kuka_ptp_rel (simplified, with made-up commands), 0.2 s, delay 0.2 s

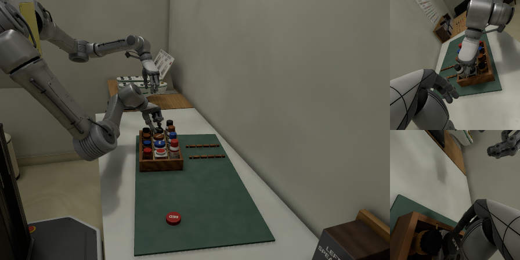R joints 31 11 -65 97 -3 -71 19, 564 78 85, 34 -26 -90, 61 79 0, 25, tips 14 22 134, 16 78 135, 7 48 68, -11 47 60. L joints 24 56 -19 111 84 -75 -33, 573 311 211, 0 0 -100, -34 94 0, 60, tips 12 -13 134, 26 -89 136, 7 -89 135, -11 -44 71. Torso joints 817. Base. Camera 310 -1050 636, 33 84 -43, 94 -34 7

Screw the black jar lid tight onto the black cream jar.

R: PTP_REL {A1 0.07, A2 0.02, A3 0.07, A4 0.26, A5 0.10, A6 -0.27, A7 -0.07}
R: GRIP(11.1)
R: SET_thumb({thumb_x 0.9, thumb_y 2.5, thumb_z -0.7})
R: SET_index({index_x 0.9, index_y -2.4, index_z -0.2})
L: GRIP(59.8)
